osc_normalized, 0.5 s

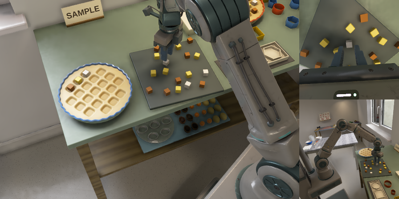R 572 -184 62, 0 0 -100, 18 -98 0, 26. Camera 107 407 829, 40 -43 -81, -73 -68 1

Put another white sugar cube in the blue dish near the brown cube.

[0.001, 0.001, -0.146, 0.001, 0.000, 0.014, 0.52]
